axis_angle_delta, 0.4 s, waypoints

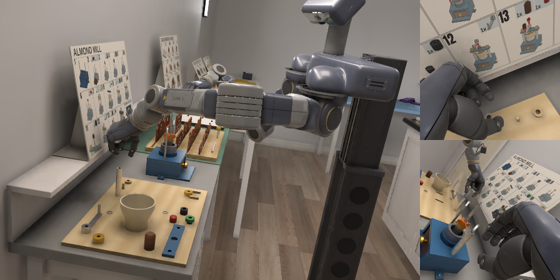R 471 -282 217, 22 48 -85, 31 79 53, 20, tips 15 30 124, 21 64 125, 4 64 125, -12 65 122, -28 67 109. L 600 142 146, 1 -34 -94, -100 -3 0, 15, tips 15 -26 125, 15 -68 126, 6 -43 74, -10 -40 66, -21 -39 59. Base. Camera 272 1210 549, 7 -95 -29, -99 -11 13

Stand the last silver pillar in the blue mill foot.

right gripper: 2.0; thumb: 0.0 0.0 0.0; index: 0.0 0.0 -0.1; middle: 0.0 0.1 -0.1; ring: 0.0 0.0 0.0; little: 0.0 0.1 0.0
left position: 0.6 2.2 -0.9; rotation: -0.05 0.03 1.00 3.1; thumb: 0.0 0.0 0.0; index: 0.0 0.0 0.0; middle: 0.0 0.0 0.0; ring: 0.0 0.0 0.0; little: 0.0 0.0 0.0
base: 0.0 0.0 0.0
